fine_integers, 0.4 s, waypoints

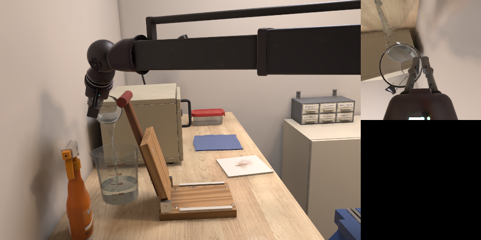R 961 -513 259, 35 -58 -74, 94 24 25, 6. Camera 722 331 434, 0 -97 -25, -100 1 -5
96066,-51275,25900,15770,18414,-2951,597

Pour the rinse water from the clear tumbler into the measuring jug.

95775,-50182,29154,14199,17008,-4277,0
